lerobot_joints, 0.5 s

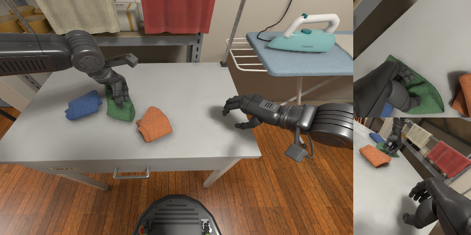R joints 125 84 -126 139 -117 23 -156, 409 -184 878, 28 27 -92, 65 65 39, 40, tips 15 19 125, 21 74 125, 4 75 125, -13 75 122, -27 77 109. L joints 126 45 -122 106 88 -64 64, 504 203 856, -32 -2 -95, -95 -5 32, 41, tips 15 -18 124, 21 -75 125, 4 -74 125, -12 -74 121, -28 -75 109. Torso joints 183. Base. Head 0 46. Camera 152 -1 1254, 57 0 -82, 0 -100 0
{"right_j1.pos": 125.4, "right_j2.pos": 83.9, "right_j3.pos": -126.2, "right_j4.pos": 138.8, "right_j5.pos": -117.1, "right_j6.pos": 23.0, "right_j7.pos": -156.0, "right_grip.pos": 42, "right_thumb_x.pos": 14.8, "right_thumb_y.pos": 19.1, "right_thumb_z.pos": 124.5, "right_index_x.pos": 21.2, "right_index_y.pos": 74.4, "right_index_z.pos": 125.4, "right_middle_x.pos": 3.9, "right_middle_y.pos": 74.6, "right_middle_z.pos": 125.0, "right_ring_x.pos": -12.6, "right_ring_y.pos": 74.7, "right_ring_z.pos": 121.7, "right_little_x.pos": -27.4, "right_little_y.pos": 76.9, "right_little_z.pos": 109.5, "left_j1.pos": 126.2, "left_j2.pos": 44.6, "left_j3.pos": -121.9, "left_j4.pos": 106.5, "left_j5.pos": 88.0, "left_j6.pos": -64.4, "left_j7.pos": 63.8, "left_grip.pos": 43, "left_thumb_x.pos": 15.0, "left_thumb_y.pos": -18.4, "left_thumb_z.pos": 124.1, "left_index_x.pos": 21.0, "left_index_y.pos": -74.6, "left_index_z.pos": 125.3, "left_middle_x.pos": 3.8, "left_middle_y.pos": -74.5, "left_middle_z.pos": 125.3, "left_ring_x.pos": -12.2, "left_ring_y.pos": -74.1, "left_ring_z.pos": 121.2, "left_little_x.pos": -28.1, "left_little_y.pos": -75.2, "left_little_z.pos": 109.3, "t1.pos": 183.2, "forward.pos": 0.0, "left.pos": 0.0, "turn_left.pos": 0.0, "pan.pos": -0.1, "tilt.pos": 45.7}

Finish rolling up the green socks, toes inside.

{"right_j1.pos": 125.4, "right_j2.pos": 83.9, "right_j3.pos": -126.2, "right_j4.pos": 138.7, "right_j5.pos": -117.0, "right_j6.pos": 23.1, "right_j7.pos": -156.0, "right_grip.pos": 42, "right_thumb_x.pos": 14.6, "right_thumb_y.pos": 19.5, "right_thumb_z.pos": 124.0, "right_index_x.pos": 21.1, "right_index_y.pos": 74.7, "right_index_z.pos": 125.0, "right_middle_x.pos": 3.9, "right_middle_y.pos": 74.7, "right_middle_z.pos": 125.1, "right_ring_x.pos": -12.2, "right_ring_y.pos": 75.2, "right_ring_z.pos": 121.4, "right_little_x.pos": -27.0, "right_little_y.pos": 77.2, "right_little_z.pos": 109.4, "left_j1.pos": 128.6, "left_j2.pos": 49.6, "left_j3.pos": -124.3, "left_j4.pos": 121.0, "left_j5.pos": 59.7, "left_j6.pos": -61.2, "left_j7.pos": 84.4, "left_grip.pos": 40, "left_thumb_x.pos": 15.0, "left_thumb_y.pos": -20.2, "left_thumb_z.pos": 123.9, "left_index_x.pos": 21.0, "left_index_y.pos": -73.6, "left_index_z.pos": 125.3, "left_middle_x.pos": 3.7, "left_middle_y.pos": -73.5, "left_middle_z.pos": 125.3, "left_ring_x.pos": -12.1, "left_ring_y.pos": -74.2, "left_ring_z.pos": 121.1, "left_little_x.pos": -28.0, "left_little_y.pos": -75.9, "left_little_z.pos": 109.2, "t1.pos": 183.0, "forward.pos": 0.0, "left.pos": 0.0, "turn_left.pos": 0.0, "pan.pos": -0.1, "tilt.pos": 45.7}
